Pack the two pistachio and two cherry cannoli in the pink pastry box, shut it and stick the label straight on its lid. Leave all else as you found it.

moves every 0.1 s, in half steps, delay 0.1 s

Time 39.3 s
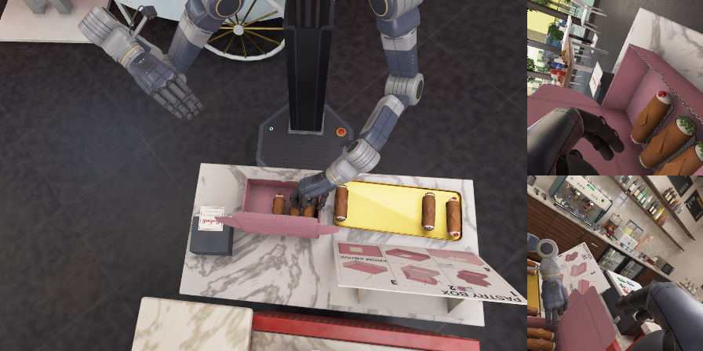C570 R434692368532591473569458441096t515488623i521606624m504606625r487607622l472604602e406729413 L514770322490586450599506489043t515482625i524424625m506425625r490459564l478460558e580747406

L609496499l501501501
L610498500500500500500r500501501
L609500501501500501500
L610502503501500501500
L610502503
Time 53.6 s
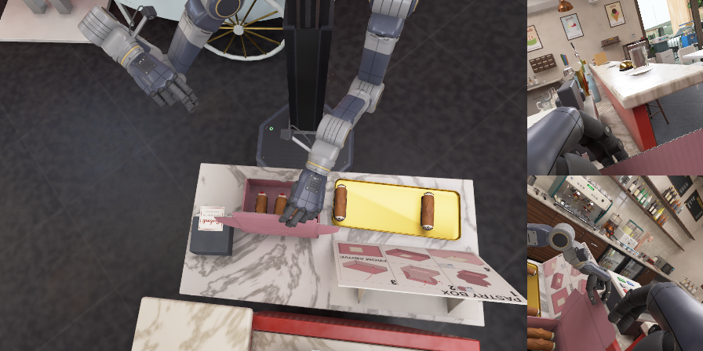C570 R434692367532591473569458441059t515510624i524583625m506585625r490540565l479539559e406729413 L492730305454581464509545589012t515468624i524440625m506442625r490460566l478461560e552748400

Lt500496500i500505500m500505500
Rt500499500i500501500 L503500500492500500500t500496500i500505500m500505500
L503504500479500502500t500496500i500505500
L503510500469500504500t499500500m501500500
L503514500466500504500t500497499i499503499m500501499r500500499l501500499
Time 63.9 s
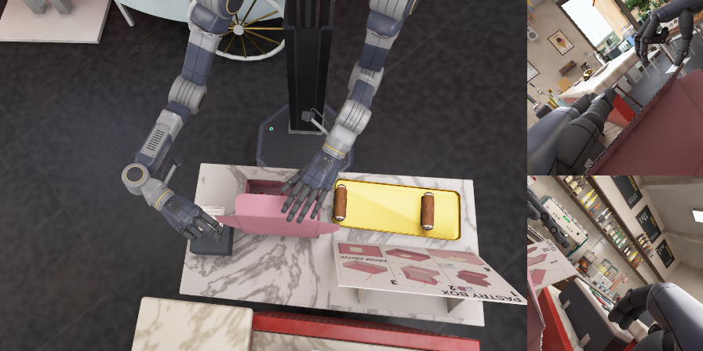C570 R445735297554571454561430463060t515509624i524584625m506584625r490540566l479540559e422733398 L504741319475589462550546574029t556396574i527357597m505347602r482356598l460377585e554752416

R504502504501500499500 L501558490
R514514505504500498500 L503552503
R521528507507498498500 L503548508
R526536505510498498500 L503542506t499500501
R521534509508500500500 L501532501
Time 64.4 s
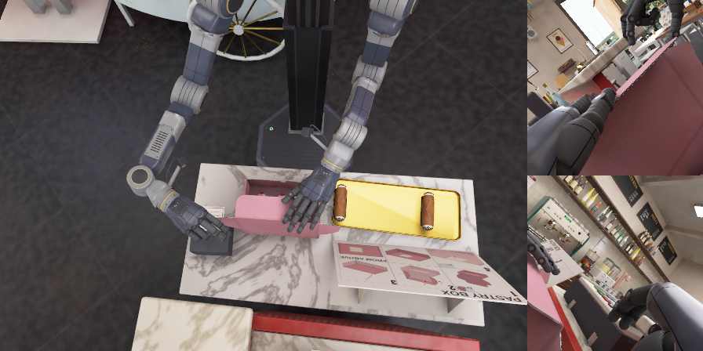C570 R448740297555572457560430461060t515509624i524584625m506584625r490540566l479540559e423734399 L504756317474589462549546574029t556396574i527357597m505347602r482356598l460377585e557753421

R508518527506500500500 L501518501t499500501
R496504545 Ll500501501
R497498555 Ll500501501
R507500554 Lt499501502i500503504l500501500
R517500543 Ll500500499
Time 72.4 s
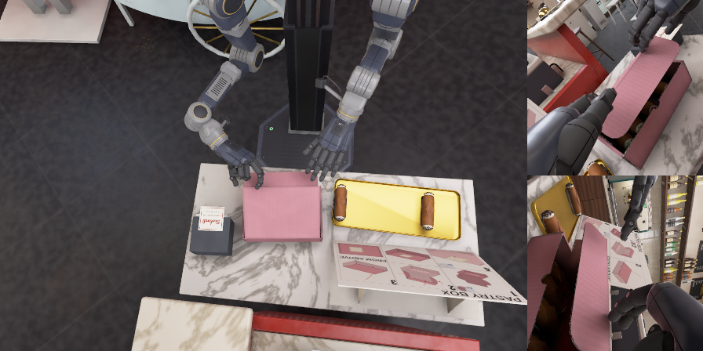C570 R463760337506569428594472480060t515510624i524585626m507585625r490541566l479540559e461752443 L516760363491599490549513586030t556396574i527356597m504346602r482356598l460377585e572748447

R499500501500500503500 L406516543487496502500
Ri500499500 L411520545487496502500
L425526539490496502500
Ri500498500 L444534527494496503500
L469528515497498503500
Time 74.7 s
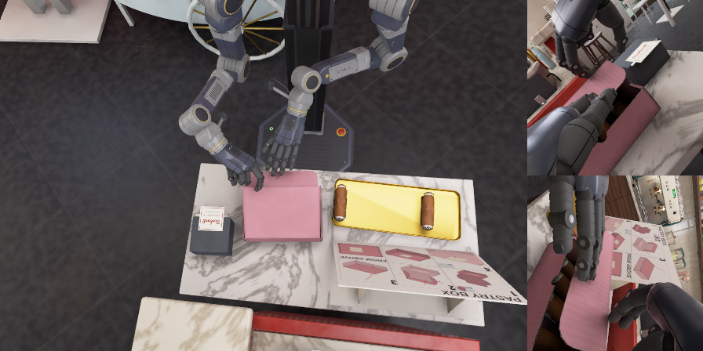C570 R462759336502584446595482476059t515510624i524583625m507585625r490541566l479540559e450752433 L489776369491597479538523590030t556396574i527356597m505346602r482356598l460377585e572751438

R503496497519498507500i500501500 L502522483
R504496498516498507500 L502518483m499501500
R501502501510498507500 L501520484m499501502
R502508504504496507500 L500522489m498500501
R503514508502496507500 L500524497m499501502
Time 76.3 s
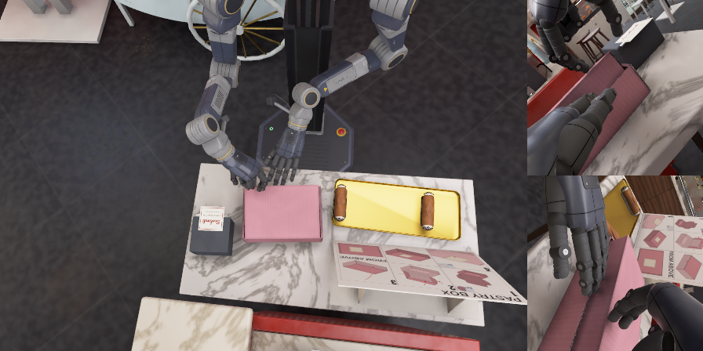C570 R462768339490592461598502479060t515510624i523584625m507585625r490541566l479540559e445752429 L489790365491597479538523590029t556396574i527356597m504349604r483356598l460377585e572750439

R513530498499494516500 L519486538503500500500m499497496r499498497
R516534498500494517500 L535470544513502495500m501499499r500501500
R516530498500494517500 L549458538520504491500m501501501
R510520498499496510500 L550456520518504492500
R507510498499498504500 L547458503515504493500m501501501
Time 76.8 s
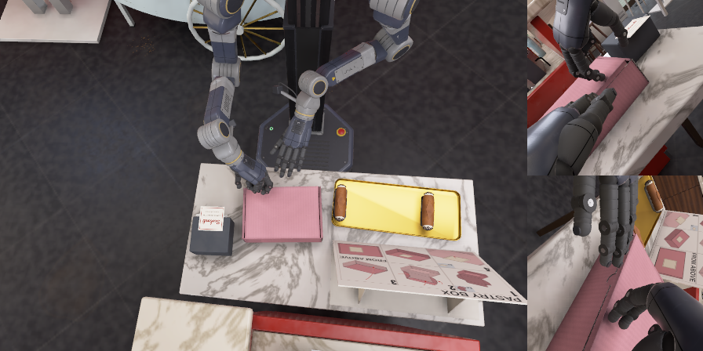C570 R465775338481590461598514484059t515510624i524584625m507585625r490541566l479540559e446752429 L497784374494599487540515591030t556396574i527356597m504346601r482355597l460377585e577748446

R504508498500498503500 L544458497513504493500
R503508500 L542458496511506494500
L538456492514506494500
L532454486514504494500
Ri500502500 L529454481511504494500
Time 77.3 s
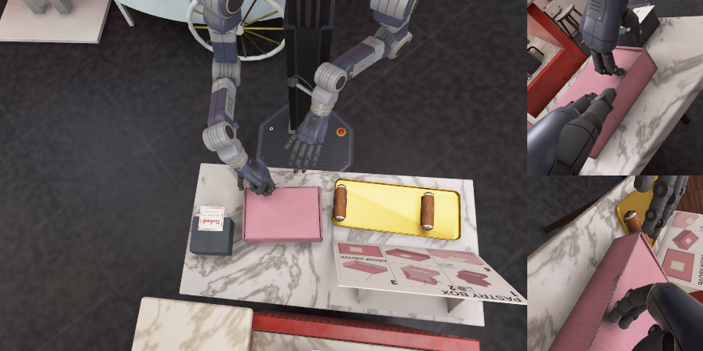C570 R466777338479589460598516486059t515510624i524583625m507585625r490541566l479540559e446752429 L509772373500600500544500590029t556396574i527356597m504347602r482355597l460377585e575748447

R501498501i500503501 L526458484510504493500
R501486501 L515474493507502496500
R499468501
R489448503i500499500
R483442503 Lr500500501
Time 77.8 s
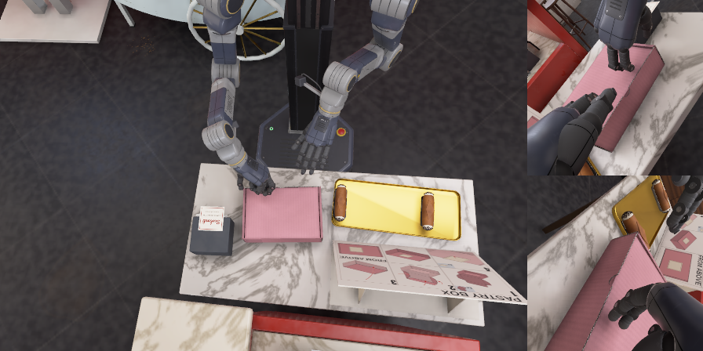C570 R465773338479589460598516486061t515510624i524586626m507585625r490541566l479540559e444751427 L514764370504600507546492588029t556396574i527356597m505347602r482355597l460377585e569751439

R489464503i500499499
R496488502
R500498500
hold
hold
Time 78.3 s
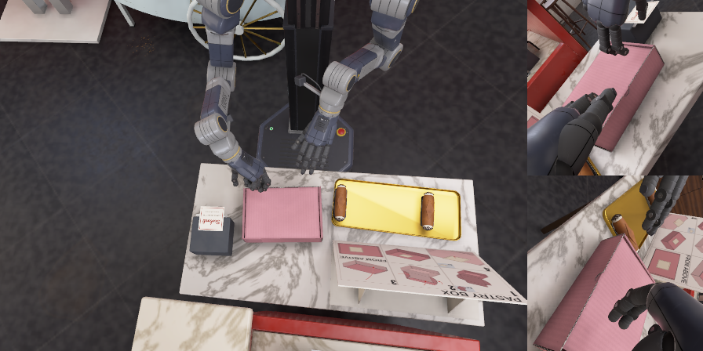C570 R463766338479589461598516486060t515510624i524584625m507585625r490541566l479540559e443751425 L514764370504600507546492588029t556396574i527356597m505347602r482355598l460377585e569751439

hold
hold
L499500501
hold
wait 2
B495500500
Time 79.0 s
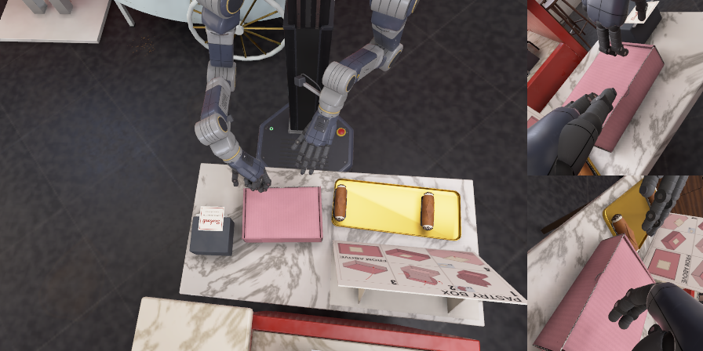C570 R463766338479589461598516486060t515510624i524584625m507585625r490541566l479540559e443751425 L514764370504600507546492588029t556396574i527356597m505347602r482355598l460377585e569751439

B482500500
B468500500
B461500500
B464500500
B477500500
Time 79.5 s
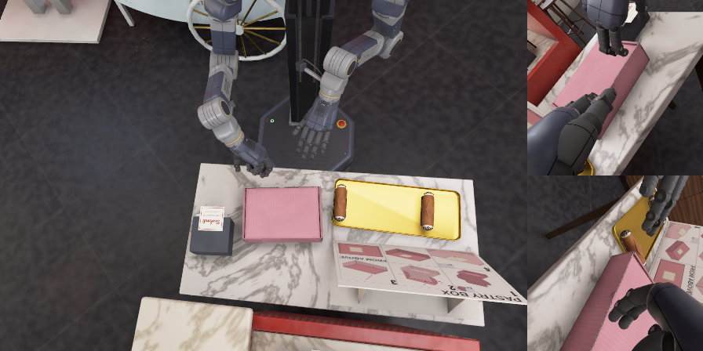C570 R465766352479589460598516486060t515510624i524584625m507585625r490541566l479540559e444751437 L515764385504600507546492588029t556396574i527356597m505347602r482355598l460377585e570751451

hold
hold
hold
hold
hold
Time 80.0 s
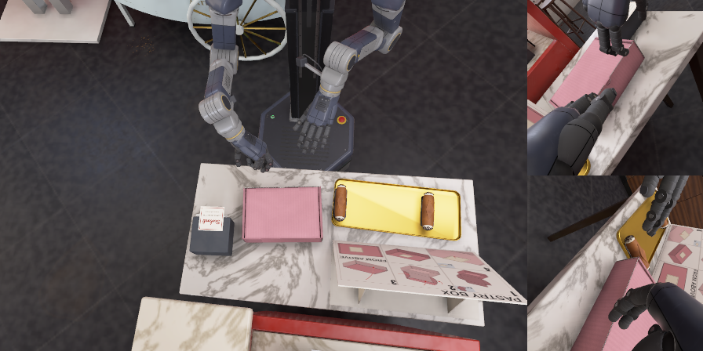C570 R465767353479590461598516486060t515510624i524584625m507585625r490541566l479540559e444751442 L515765386504600508546491588029t556396574i527356597m505347602r482355598l460377585e570751456

hold
hold
hold
hold
L501500499
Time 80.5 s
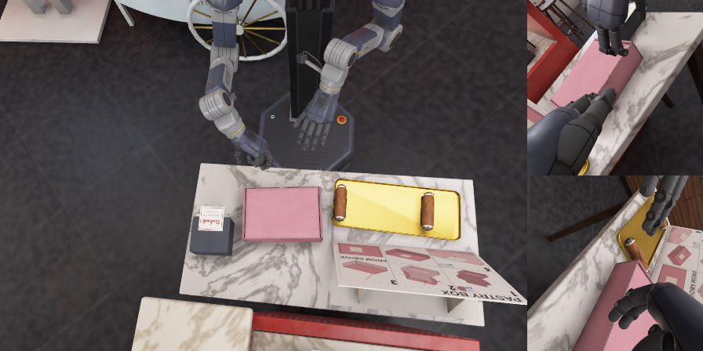C570 R465766355479589461598516486060t515510624i524584625m507585625r490541566l479540559e444751442 L516764388504600507546492588029t556396574i527356597m505347602r482355598l460377585e571751456

Rt500499500
Rt500495501i499504501m499503500r499500503l500499501 L500498506
Rt500490501i499513501m499509501r499500523l502495511
Rt501488500i498515500m498515500r497523549l500507536
Rt500487499i498513499m498516500r497553550l495538547
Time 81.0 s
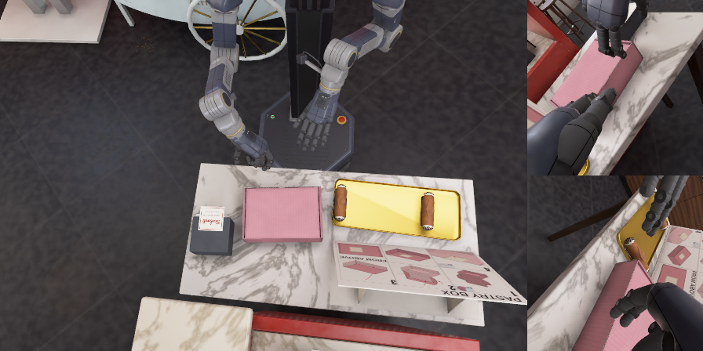C570 R465766355479589460598516486076t515502625i523594626m506591626r490539582l480535567e444751442 L516764388504600507546492588029t556396574i527356597m505347602r482355598l460377585e571751456

Rt500490499m498513499r498563529l491562530
Rt500492498i499504499r500538507l494555506
Ri500503499r501514499l498529494
Rr500507498l500511495
Ri500501500
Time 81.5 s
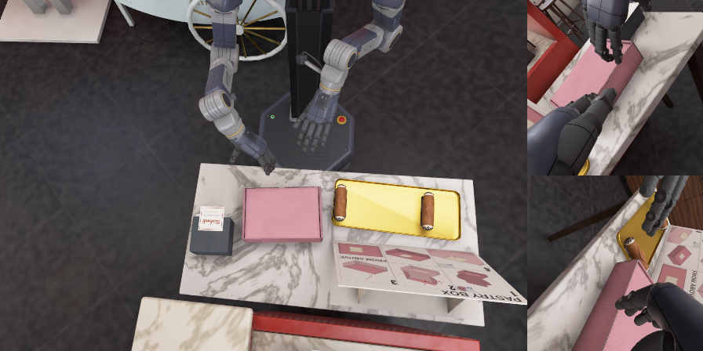C570 R465766355479589460598516486096t515488623i521606624m504607625r487603622l472603603e444751442 L516764388504600507546492588029t556396574i527356597m505347602r482355598l460377585e571751456

Rl500502499
hold
hold
hold
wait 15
R517476500494510494500t500512501i500490501m500494500r500493500l500496502 L509498476497508503500
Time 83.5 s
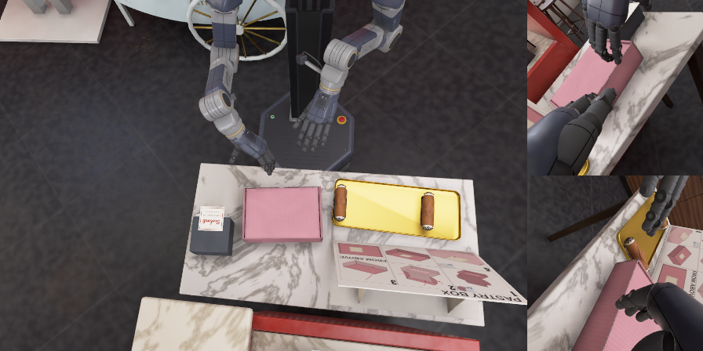C570 R465766355479589461598516486096t515488623i521606624m504607625r487606621l472604602e444751442 L516764388504600507546492588029t556396574i527356597m505347602r482355598l460377585e571751456

R535452498488518489500t500518501i500484501m500488500r500487500l500491505 L518496446494516506500
R547442497485524486500t499516501i500486500m500487500r500487500 L526496423492522509500
R547442497484528485500t499514500i500488500m500488500r500487500l501494503 L530496410489526509500
R544448497481528485500t500513500i500487500m500488500r500487500l501491503 L531494403489526509500
R537454499480526484500t500512500i500487500m500488500r500487500l501490502 L531494400489526509500
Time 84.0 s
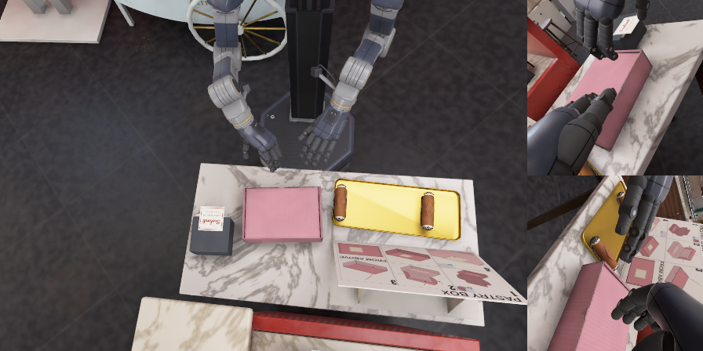C570 R475753354480587454594503465064t515509624i521586625m504590625r487589621l472595607e448752444 L521763368498600501562501578029t556396574i527356597m505347602r482355598l460377585e563753446

R530464501480526484500t500511500i500488500m500488500r500488500l500489501 L531496400489528509500
R526474502478528485500t500509500i500488500m500488500r500488500l500487500 L531496403489528509500
R518484504477528486500t500508500i500495500m500488500r500489500l500488500 L531494403488528510500
R511492505477526486500t500501500i500495500m500490500r500495500l500488500 L531494406489526512500
R504500504477524484500t500502500m500495500r500496500l500495500 L526496420492522509500
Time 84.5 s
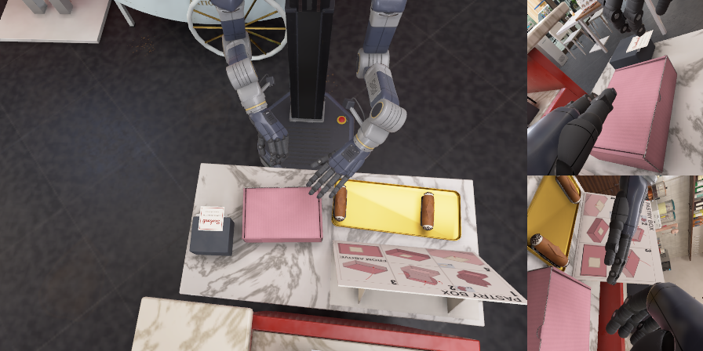C570 R482746353479579443580480443030t515525624i521569625m504571625r487569621l473574609e457752459 L529762340488599493580514558029t556396574i527356597m505347602r482355598l460377585e560750422

R496506504477524484500t500499500i500499500m501500500l500496500 L520496439492518506500
R486510503477522481500t500505499i500498499m500500499 L510498466
R479514505475520479500t500502500i500499500m500498500l500499500 L503498491497502500500
R473518505475520479500t500502500i500499500m500499500
R469520504475520479500t501505499i500497500m500498500
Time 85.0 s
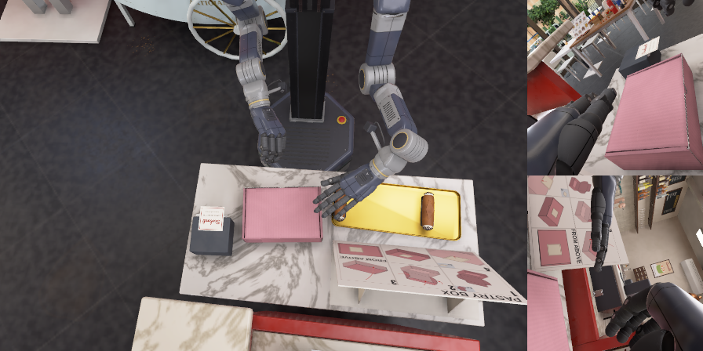C570 R480748353479570432563457435025t515527624i521566625m504568625r487567621l473569609e468748476 L533762328483598491585520548029t556396574i527356597m505347602r482355598l460377585e561747413

R463524501477518478500t500501500i500499500m500500501
R460528501477518478500t500499500i500501500
R458530498480518478500
R456530497480516478500m500500499
R453532491480516478500
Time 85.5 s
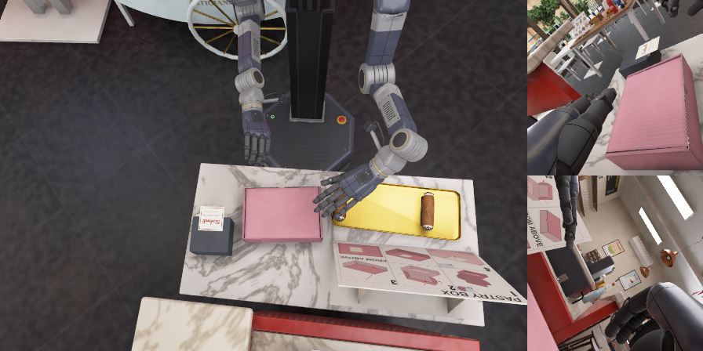C570 R469755352480558421537430439024t515528624i521566625m504567626r487567621l473569609e458745486 L533762328483598490585520549029t556396574i527356597m505347602r482355598l460377585e560747413

R449538484480516475500e450508477
R444544475481516474500
R440550465482514472500
R435556455484514471500
R435560449485512472500
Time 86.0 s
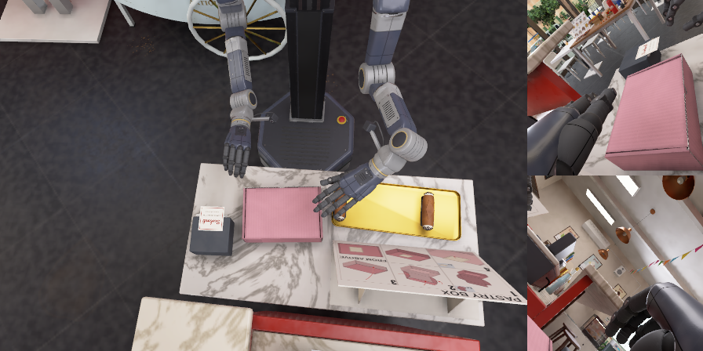C570 R455766346481549415512415448024t515527624i521566625m504567625r487567621l473569609e450748479 L532762329483598490585520549029t556396574i527356597m505347602r482355598l460377585e560747413

R446554449488510478500
R463544451493506485500
R479528467495504490500
R493512487
hold
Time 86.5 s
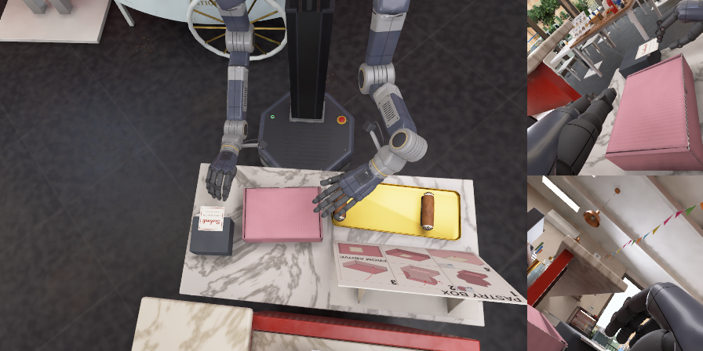C570 R443779333484543411492410457024t515527624i521566625m504567625r487567621l473569609e457752461 L532762328483598490585520549029t556396574i527356597m505347602r482355598l460377585e560747413

R499498504
hold
hold
R495498487
R494498475500498500500
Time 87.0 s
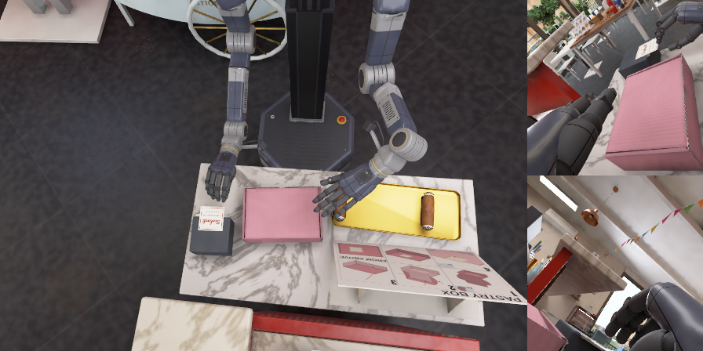C570 R442779333483544412492410457024t515527624i521566625m504567625r487567621l473569609e457752460 L532762329483598490585520549029t556396574i527356597m505347602r482355598l460377585e560747413

R492500473
R494498478
R494498480
R497498483
R498498490
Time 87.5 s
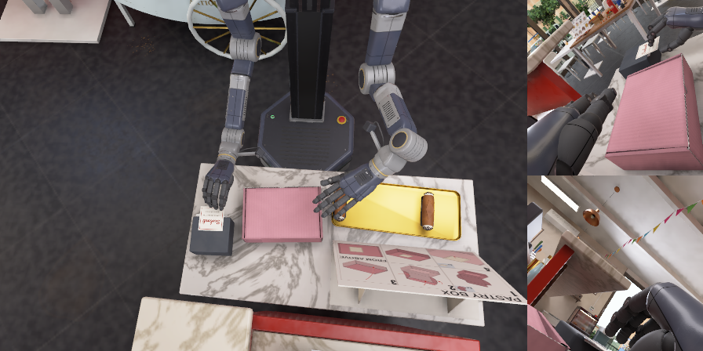C570 R440779326484544411492410457024t515527624i521566625m504567625r487567621l473569609e461753453 L532762328483598490585520549029t556396574i527356597m505347602r482355598l460377585e560747413

hold
hold
Rt500503500i500497500m500497500r500496500l500496500
Ri500496500m500496500r500495500l500495500
Rt500503500i500496500m500496500r500495500l500495500
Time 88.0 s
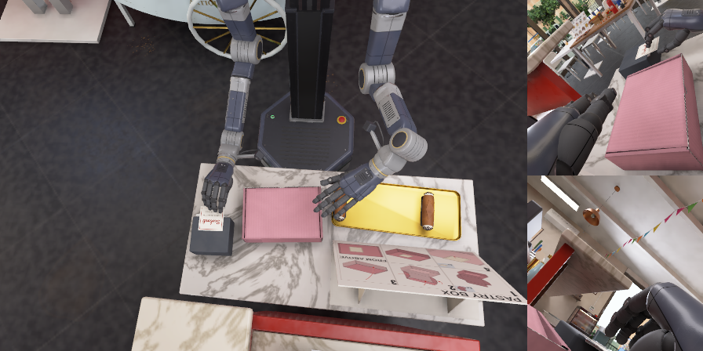C570 R440779324484544411492410457020t515529624i521564625m504564625r487563621l472566609e462753451 L532762329483598490585520549029t556396574i527356597m505347602r482355598l460377585e560747413

Rt500503500i500496500m500496500r500495500l500495500
Ri500496500m500496500r500495500l500495500
Rt500503500i500496500m500496500r500495500l500495500
Rt500503500i500496500m500496500r500495500l500495500
Rt500503500i500496500m500496500r500495500l500495500
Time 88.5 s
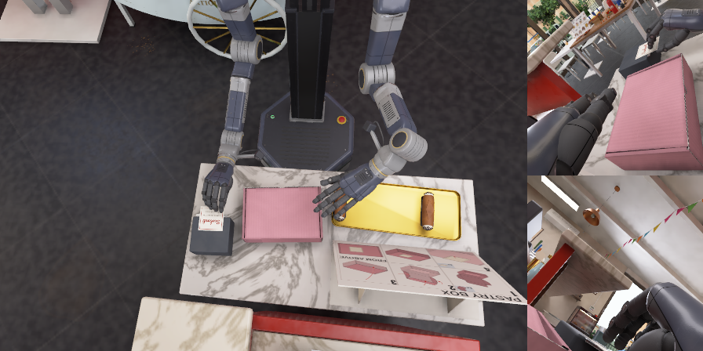C570 R440779324484544411492410457011t515533624i521558625m504559625r487557622l472559609e462753451 L532762329483598490585520549029t556396574i527356597m505347602r482355598l460377585e560747413

Rt500503500i500495500m500496500r500495500l500495500
Rt500503500i500495500m500496500
Rt500503500i500495500m500496500
Rt500503500i500497500m500496500
Rt500504500i500499499
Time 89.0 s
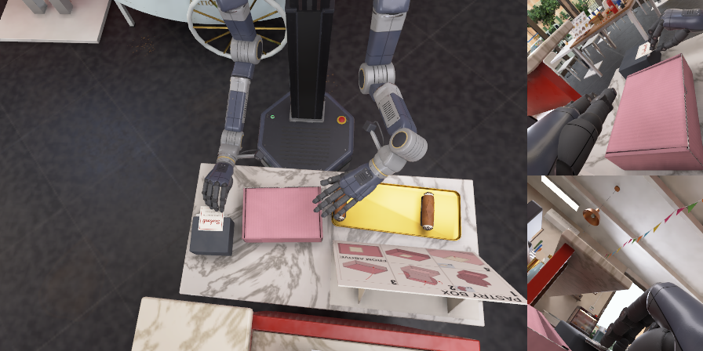C570 R440779324484544411492410457001t515537624i521552626m504553625r487551622l472553609e462753451 L532762329483598490585520549029t556396574i527356597m505347602r482355598l460377585e560747413

Rt500501500i500498499m500500499r500497500l500497500
Rt500505498i500496498m500499499r500496500l500496500
Rt501509497i499493498m500498499
Rt501510497i499493498m500497499
hold
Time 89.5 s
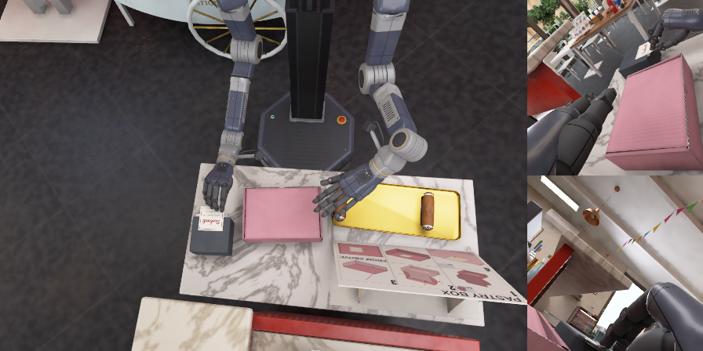C570 R440779324484543411492410457000t515539624i521551626m504552625r487547622l472549609e462753451 L532762329483598490585520549029t556396574i527356597m505347602r482355598l460377585e560747413

Rt501507498i500495498
R502498504t500502499i500498499m500499499
R500496506t500499500i500501500m500501500r500501500l500501500
R500494508t500497500i500502500m500503500r500503500l500503500
R500492511t500496500i500504500m500504500r500504500l500504500
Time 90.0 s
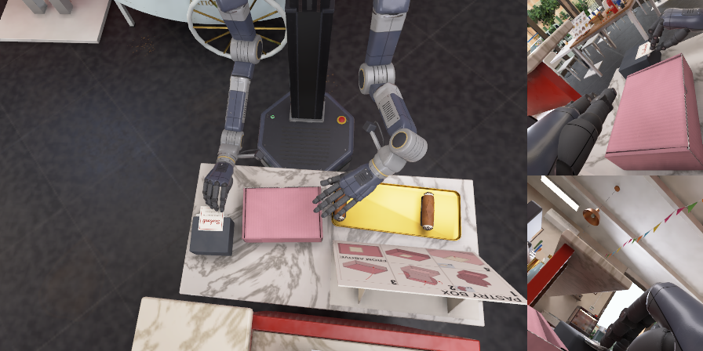C570 R440779324484544412492410457000t515538624i521552626m504553625r487547621l472550609e462753451 L532762328483598490585520549029t556396574i527356597m505347602r482355598l460377585e560747413

R502494513t500495500i500505500m500505500r500505500l499505500
R502494516t499500500i500502500m500496500r500501500l500501500
R502494518i500496500m500496500
R502494518m500495500l501499500
R502494516t500504499i500499499m500501500r500498500l501498500
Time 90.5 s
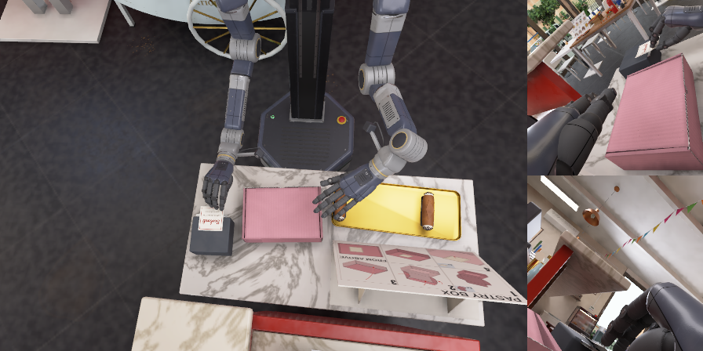C570 R440778326484544411492410457002t515536625i521553626m504553625r487551621l472553609e461753453 L532762328483598490585520549029t556396574i527356597m505347602r482355598l460377585e560747413

R500492514t500508497i500499498m500501499
R502490510t501513496i499495498m501497499r500501500l500501500
R500492503t501511497l500501500
R500492500
R500490503
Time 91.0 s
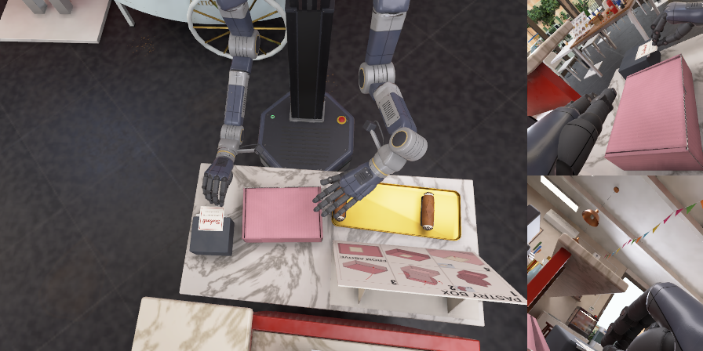C570 R440776328484544411492410457000t515543623i520552625m505551625r487551621l472553609e460753456 L532762329483598490585520549029t556396574i527356597m505347602r482355598l460377585e560747413

R502492504
hold
Rt500501500i500498499m499500500
hold
Rt501501500
R503502506t501498500i500502500m500504500r500504500l499504500
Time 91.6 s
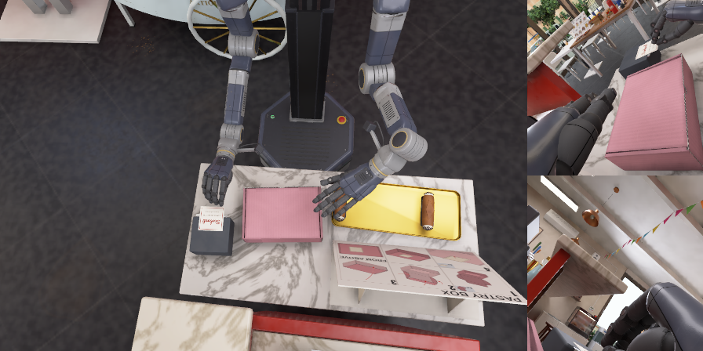C570 R440775328484544411492410457000t515542624i521552625m504551625r487551621l472553609e459753457 L532762329483598490585520549029t556396574i527356597m505347602r482355598l460377585e560747413

R506506511t500491501i501509501m500511501r500510500l500508500
R507512513t500487501i500511501m500514501r501509500l499513500
R505514510t500488500i500511500m500511500r500511500l500511500
R502512504t500493500l500508500
R500508500r500505500l501504500
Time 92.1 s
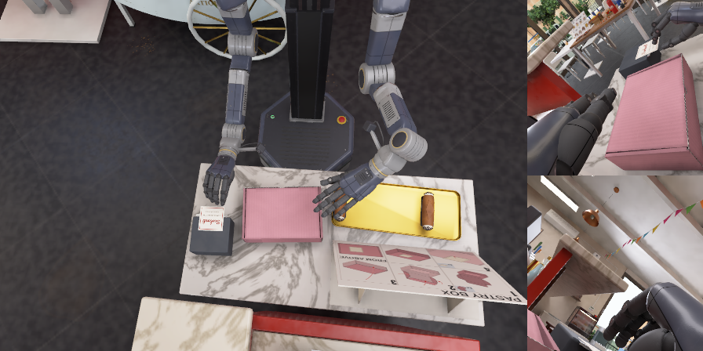C570 R441778330484544411492410457019t515530624i521563626m504564625r488562621l472565609e459753458 L532762329483598490585520549029t556396574i527356597m505347602r482355598l460377585e560747413

R500504494
R498500490
R497498489
R497498489
R497498489
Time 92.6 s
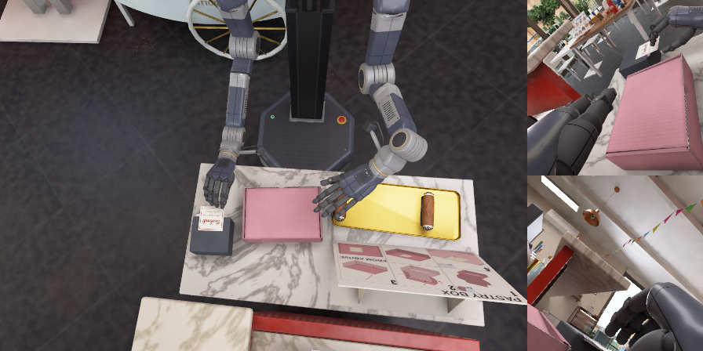C570 R441779327484544411492410457024t515527624i521566625m504566625r488567621l473569609e460753455 L532762329483598490585520549029t556396574i527356597m505347602r482355598l460377585e560747413

R497500489
hold
hold
R500498503
Rt500506500i500495500m500495500r500495500l500495500
hold
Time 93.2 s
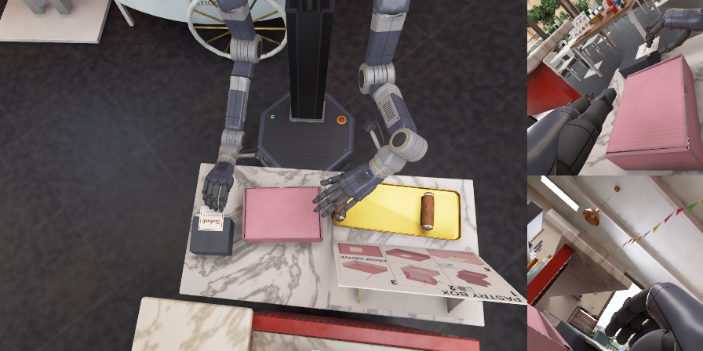C570 R440779325484544411492410457024t515527624i521566625m504566625r488567621l473569609e461753452 L532762329483598490585520549029t556396574i527356597m505347602r482355598l460377585e560747413

Rt500506500i500495500m500495500r500495500l500495500
Rt500505500i500494500m500495500r500495500l500495500
Rt500504500i500495500m500495500r500495500l500495500
Rt500505500i500494500m500495500r500495500l500495500
Rt500505500i500494500m500495500r500495500l500495500
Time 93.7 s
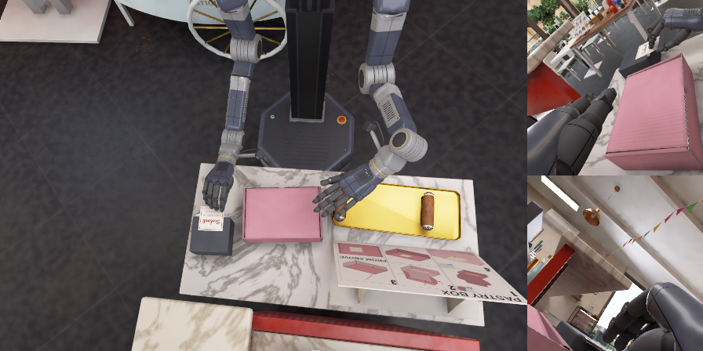C570 R440779325484544411492410457008t515535625i521558626m504558625r488559622l472561609e461753452 L532762329483598490585520549029t556396574i527356597m505347602r482355598l460377585e560747413

Rt500505500i500494500m500495500r500495500l500495500
Rt500505500m500495500r500495500l500495500
Rt500504498i500497498m500499499r500494500l500494500
Rt501508496i500495497m501499498
Rt501512495i500494497m501498498
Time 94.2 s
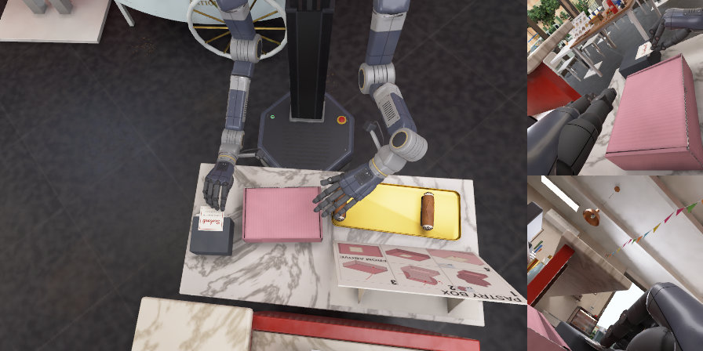C570 R440779325484544411492410457000t515539625i521552626m503553626r488551622l472553609e461753452 L532762329483598490585520549029t556396574i527356597m505347602r482355598l460377585e560747413

Rt501510496
Rt501509497
hold
hold
R502498504t500504499i499497499m500498499
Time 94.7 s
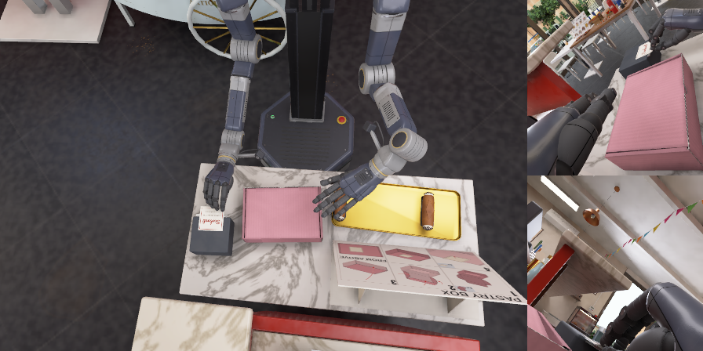C570 R440779325484544411492410457000t515541624i522553625m504554625r488548622l472550609e461753452 L532762329483598490585520549029t556396574i527356597m505347602r482355598l460377585e560747413

Rt500500499i499500500m500499500
R500496506t500499500i500502500m500502500r500502500l500502500
R502494507t500498500i501503500m500503500r500503500l500503500
R502494507t500497500i501504500m500505500r500505500l500505500
R502494507t500493500i500508500m500507500r500507500l500509500
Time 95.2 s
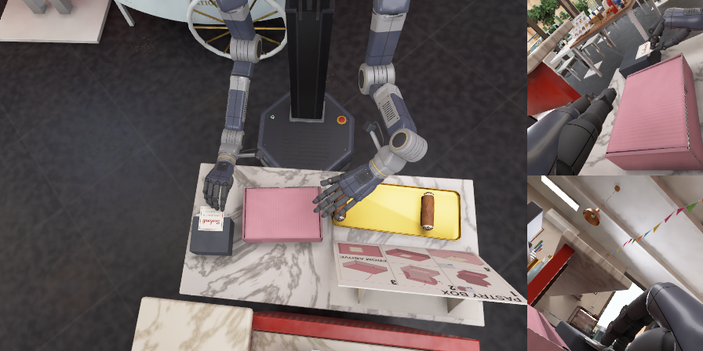C570 R440779325484544412492410457002t515539624i522555626m504556625r488550622l472552609e461753452 L532762328483598490585520549029t556396574i527356597m505347602r482355598l460377585e560747413

R500492508t500492500r500511500l500511500
R500492511t500492500r500508500l500508500
R500496514t500493500r500506500l500505500
R502496516t499499500i499495500m500496500r500495500l500494500
R503494514r500495500l500494500
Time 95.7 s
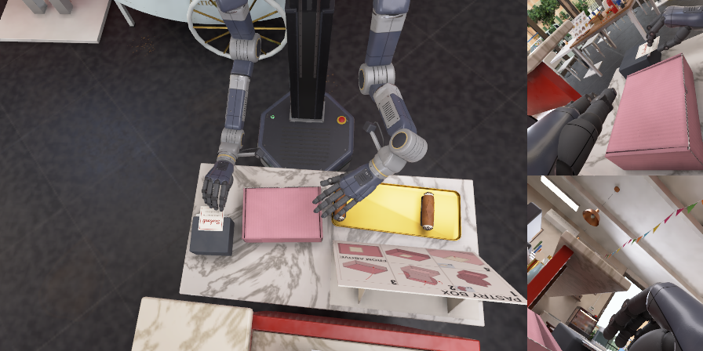C570 R440778326484544412492410457019t515529624i521562626m504562625r488562622l472564609e460753455 L532762328483598490585520549029t556396574i527356597m505347602r482355598l460377585e560747413

R503496508t500501500i500494500m500495500r500495500l501494500
R502498504i500494500m500495500r500495500l501494500
R500496503i500494500m500495500r500495500
R499494504i500495499m500495500r500496500
R500490506t500502500i500498499m499500500
